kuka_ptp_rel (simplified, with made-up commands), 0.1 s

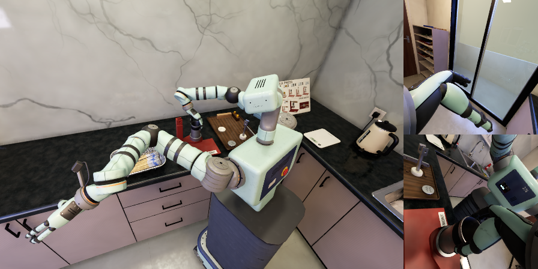R joints 107 20 -94 49 -103 146 -19, 481 -30 219, 0 0 -100, -98 -20 0, 57, tips 13 6 105, 18 74 106, 3 76 105. L joints 98 33 87 120 -28 -82 29, 243 708 396, 67 47 -57, 58 -82 0, 81, tips 13 10 103, 18 -89 104, 3 -90 105. Torso joints 263. Base. Camera -205 583 918, 55 -53 -64, -67 -74 5

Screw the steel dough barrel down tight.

R: PTP_REL {A1 2.42, A2 -1.18, A3 -3.52, A4 1.68, A5 -1.40, A6 -0.28, A7 -8.84}
R: GRIP(64.2)
